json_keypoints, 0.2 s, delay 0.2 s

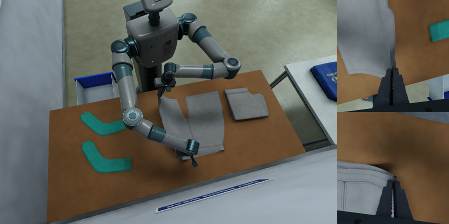R 749 -208 911, -4 -11 -99, -29 -95 12, 5. L 334 -129 1015, -7 -24 -97, -28 -93 25, 3. Base. Camera 824 -395 2034, -32 23 -92, 51 86 4
{"right": {"points": [753.6, -194.3, 1030.4, 752.7, -196.1, 909.8, 745.4, -219.8, 912.7]}, "left": {"points": [342.5, -101.1, 1131.3, 331.0, -140.2, 1017.8, 337.5, -118.7, 1012.1]}, "base": [0.0, 0.0, 0.000]}

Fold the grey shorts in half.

{"right": {"points": [757.7, -176.4, 1047.0, 755.1, -185.6, 926.9, 749.3, -204.5, 930.1]}, "left": {"points": [359.5, -50.1, 1160.2, 345.7, -95.9, 1049.7, 351.5, -76.5, 1043.0]}, "base": [-0.2, 0.0, 0.000]}
